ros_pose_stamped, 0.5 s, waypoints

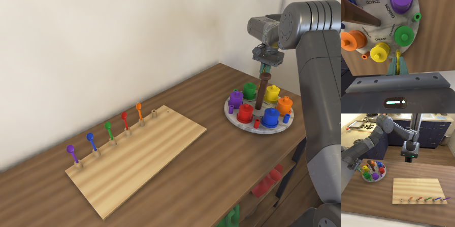R 628 -454 107, 0 0 -100, 99 15 0, 7. Base. Camera 99 313 631, 68 -36 -64, -52 -85 -7
pose: {position: {x: 0.6279, y: -0.4542, z: 0.1070}, orientation: {x: -0.653, y: -0.758, z: 0.000, w: 0.002}}
gripper: {position: 0.0072}
base: {forward: 0.0000, left: 0.0000, turn_left: 0.000}

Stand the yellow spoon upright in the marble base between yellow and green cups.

pose: {position: {x: 0.6281, y: -0.4543, z: 0.0937}, orientation: {x: -0.653, y: -0.758, z: 0.000, w: 0.002}}
gripper: {position: 0.0000}
base: {forward: -0.0001, left: 0.0001, turn_left: 0.000}
